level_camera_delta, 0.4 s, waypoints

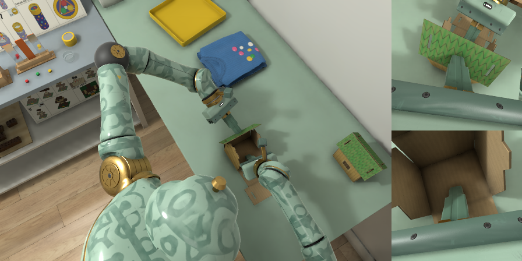R 131 1041 397, -23 78 58, 93 -1 38, 0. L 88 965 471, 58 57 -58, -71 0 -71, 0. Base. Camera 1058, -5 90 44, 100 5 0

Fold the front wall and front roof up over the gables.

R499506500499499500501 L508495486500499500501 B500500500
